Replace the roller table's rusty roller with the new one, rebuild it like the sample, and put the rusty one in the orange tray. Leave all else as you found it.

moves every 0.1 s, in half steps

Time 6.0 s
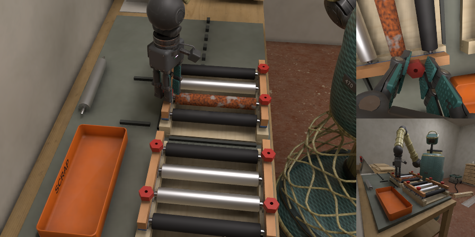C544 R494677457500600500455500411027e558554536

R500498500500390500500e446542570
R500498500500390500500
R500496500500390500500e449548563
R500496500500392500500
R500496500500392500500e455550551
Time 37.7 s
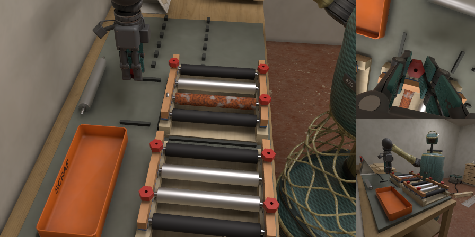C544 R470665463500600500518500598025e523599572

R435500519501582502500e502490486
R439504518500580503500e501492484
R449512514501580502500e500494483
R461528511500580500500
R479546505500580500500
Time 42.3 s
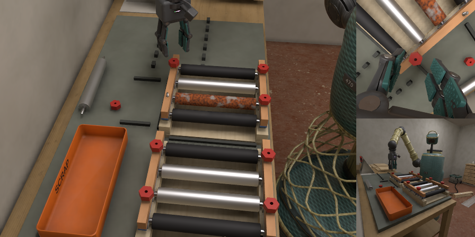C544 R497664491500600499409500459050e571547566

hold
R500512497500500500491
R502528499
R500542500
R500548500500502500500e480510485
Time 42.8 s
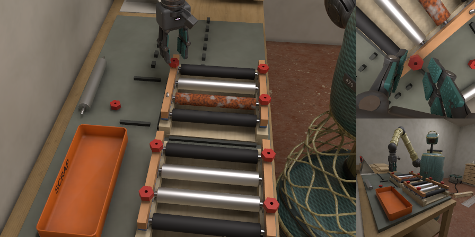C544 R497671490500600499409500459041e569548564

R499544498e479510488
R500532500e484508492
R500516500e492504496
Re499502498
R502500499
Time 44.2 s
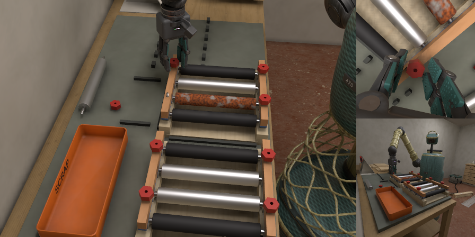C544 R497676490500600500409500458036e566549562

R500500500500472500500e486514522
R500500500500454500500
R500500500500426500500e468536555
R500500500500402500500
R500500500500392500500e456556570
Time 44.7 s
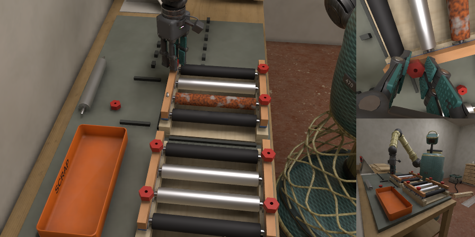C544 R497676490500600500445500416027e560556573

R499500498500390500500
R499498498500390500500e458558559
R499498498501390502500
R499498498501390502500e466556549
R499498498500390500500
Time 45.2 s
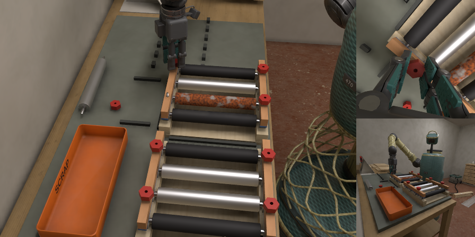C544 R498676490500600500544500410027e549571589

R499498498498390501500e471554538
R499498498498390501500
R499498498498390501500e475550530
R499498498498390501500
R499498498498392501500e480544524
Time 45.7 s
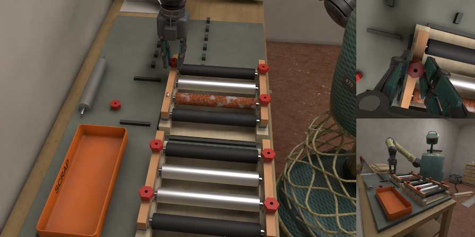C544 R497676490500600500600500493027e542585597

R499498498498394501500
R499498498498396501500e482540520
R499498498498396501500
R500498500498396501500e487536516
R500498500498396501500
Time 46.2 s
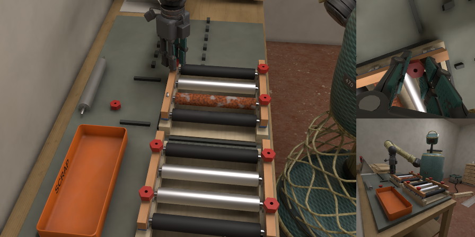C544 R497676490501600501560499580027e538595601

R500498500498396501500e488534514
R500498500498394501500
R500496500498394501500e489532513
R500496500498396501500
R500496500498396501500e490530510
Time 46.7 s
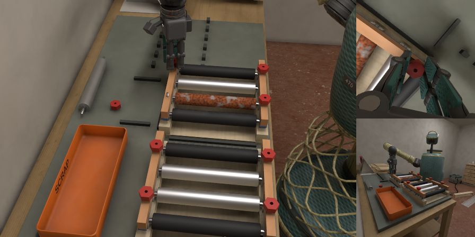C544 R497676490500600500466500594027e534603604

R500496500498396501500
R500496500498416501500
R498496501500456500500
hold
hold
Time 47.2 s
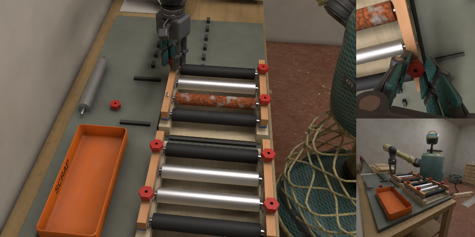C544 R497676490500600500419500559027e533607605

R500500500500500500500
hold
hold
hold
R500500500500500500500
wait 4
R500498500500510500511
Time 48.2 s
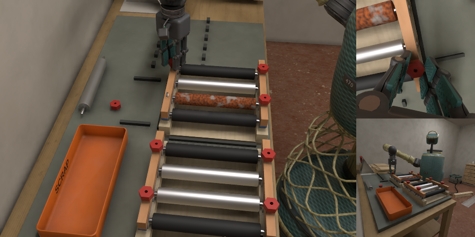C544 R497676490501600500419501559027e533607605

R500498500501520502500
R500498500501536502500
R502498499500552500500
R502498499500576500500e505486497
R502500499500596500500
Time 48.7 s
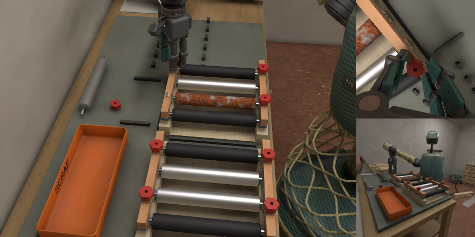C544 R497676490500600500459500591038e534603604

R500500500499602498500
R502498499499604498500e513472494
R502498499500604500500
R502500499500604500500e512472489
R502498499500604500500
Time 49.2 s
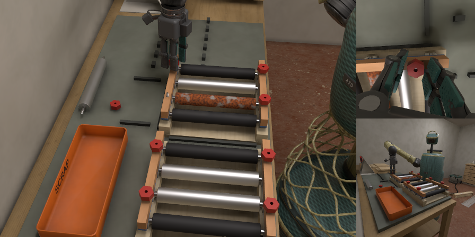C544 R497676490500600500553500585038e538595602

R500500500500604500500e514468488
R499498498500604500500
R502500499499604498500e516466484
R502498499500606500500
R502498499500608500500e518460480
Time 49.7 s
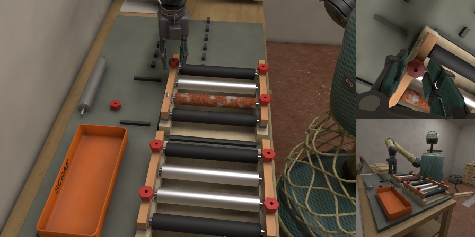C544 R497676490500600500600500501038e542585598

R500498497500608500500
R500500500500610500500e522456475
R500500500500610500500
R502500499499610498500e527452466
R502498499499610498500
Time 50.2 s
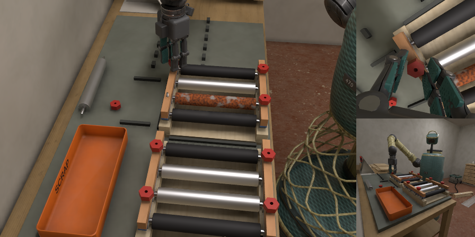C544 R497676490500600500551500414038e548573590

R502498499500608500500e530448456
R502498499500610500500
R500500500500610500500e535448446
R500500500502608499500
R502500499502608499500e537450435
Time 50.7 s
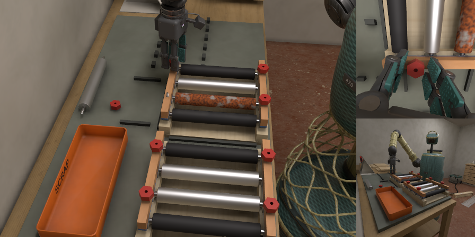C544 R497676490500600500451500413038e558558576

R500498497500602500500
R500498500500590500500
R500500500500568500500e526472454
R500500500500540500500
R500500500500514500485
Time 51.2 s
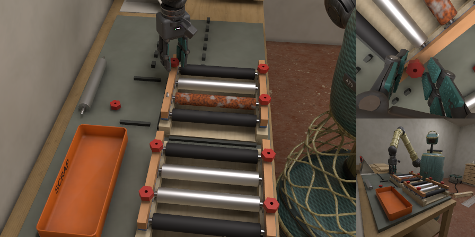C544 R497676490500600500409500459038e566549562

R500500500500498500500
R502500499500480500500
R500500500500464500500
R500500500500440500500e476526546
R500500500500412500495
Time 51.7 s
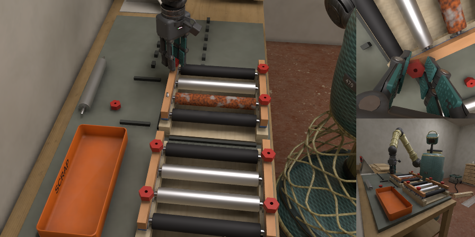C544 R497676490500600501429501429027e563552567

R500498500498396501500e459550573
R499498498498390501500
R499498498500390500500e457560567
R499498498500390500500
R499498498497390500500e465558554
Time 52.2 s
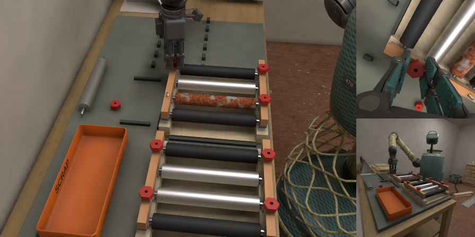C544 R497676490500600501525501403027e552566584

R499498498497390500500e466558549
R499498498498390501500e468558545
R499498498498390501500
R499498498500390500500e473552534
R499498498500390500500
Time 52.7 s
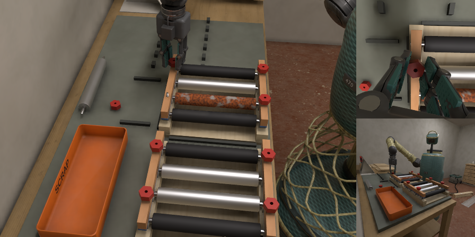C544 R497676490500600501596500473027e544581595

R500498497500392500500e478546525
R500498497500394500500
R500498497500396500500
R500498497500394500500e482540520
R500498497500394500500
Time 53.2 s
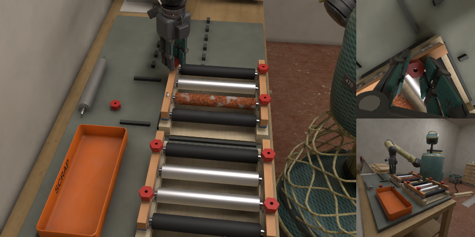C544 R497676490500600500575500567027e539592600

R500498497500396500500
R500498497500396500500e485534513
R500498497500396500500
R500498497500396500500e487532509
R500498497500396500500
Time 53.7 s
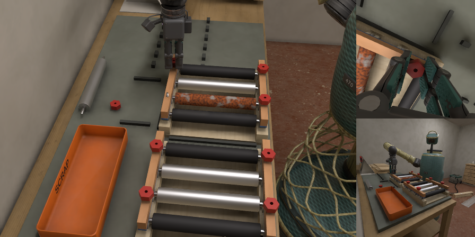C544 R497676490500600500486500599027e535600603

R500498497500394500500
R502498499500394500500e489528508
R502498499500400500500
R500498500500436500500
R500498497500476500500
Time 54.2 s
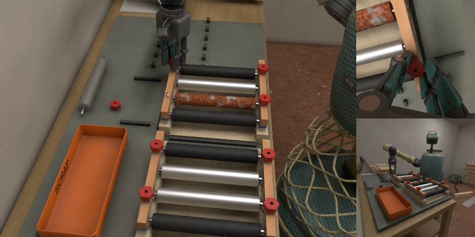C544 R497676490500600500420500560027e533606605

hold
hold
R500498500500510500511
R500498500500520500500
R502500499500534500500e502496499
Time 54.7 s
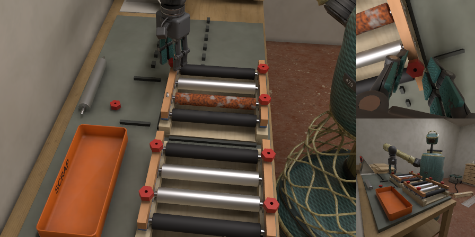C544 R497676490500600500426500567038e533606605

R502500499500550500500
R500500500500574500500
R502498499500594500500e508478494
R502500499500604500500
R500500500500604500500e510476493
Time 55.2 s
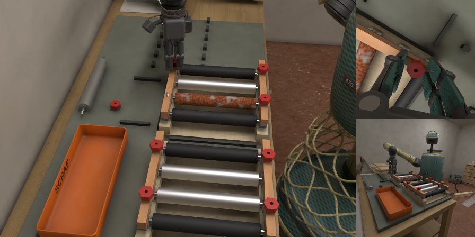C544 R497676490500600500497500600038e535601603

R500498500500604500500
R502498499500604500500
R502498499500604500500e513470491
R500500497500604500500
R500500500499604498500e514468488
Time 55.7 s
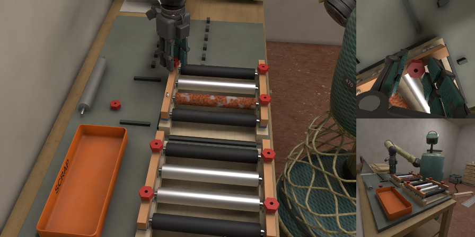C544 R497676490500600500582500557038e539592600

R502498499500604500500
R502498499500606500500e518464485
R502500499500608500500
R500500500500610500500e521460481
R500498500500610500500
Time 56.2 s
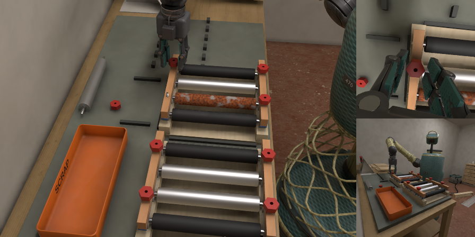C544 R497676490500600500592500460038e544582596

R500500500500610500500e522454472
R502498499500610500500
R502498499499608498500e528450463
R502498499500610500500e530452459
R500500500500610500500
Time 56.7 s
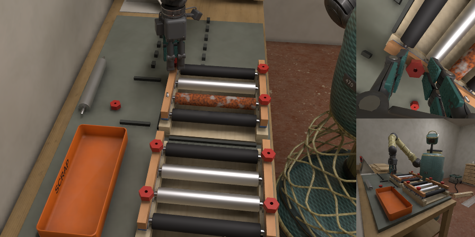C544 R497676490500600500511500401038e551568586

R500500500500608500500e535446449
R500498497500608500500
R500500497500610500500e538448436
R500500500500602500500
R501500502499590498500
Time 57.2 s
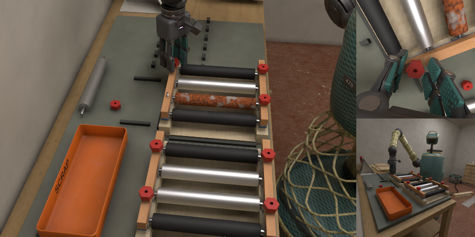C544 R497676490500600500423500437038e561554570

R500498500500568500500e526470454
R502498499500540500500
R500500500500514500485
R500500500500496500500
R502500499500480500500
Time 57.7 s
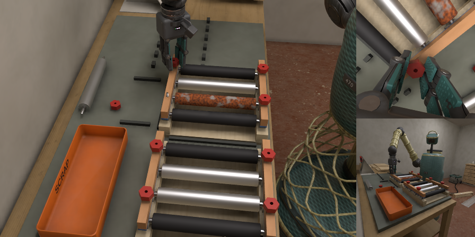C544 R497676490500600500410500456028e565550564

R500498500500464500500
R500498500500440500500e476526542
R502498499500414500495e465542561
R502498499500396500500e459552570
R500498500500390500500
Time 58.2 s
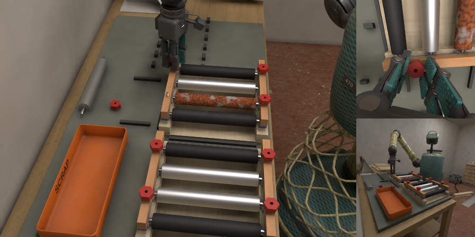C544 R497676490500600501464501407027e558559576

R502498499500392500500e461558562
R500498497500392500500
R500498497498390501500e465558551
R500498497498390501500
R502498499499390498500e468554542
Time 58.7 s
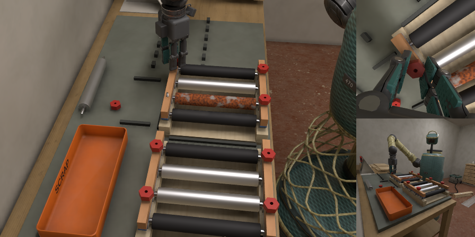C544 R497676490500600501562501421027e548573590

R500498497499390498500
R500498497500390500500e474552533
R500498497500390500500
R502498499500392500500
R502498499500394500500e480542524
